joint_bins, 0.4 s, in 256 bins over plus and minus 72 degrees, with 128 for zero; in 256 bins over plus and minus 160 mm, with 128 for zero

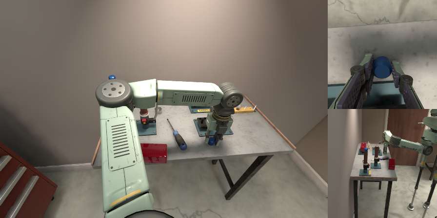R joints -10 104 90 112 77 85 -86, 542 -333 842, 0 0 -100, 26 97 0, 30. Torso joints 606. Base. Camera 238 -23 1345, 74 -20 -65, -27 -96 0

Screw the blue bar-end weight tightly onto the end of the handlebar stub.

127 129 125 128 126 131 127 55 128 128 128 128
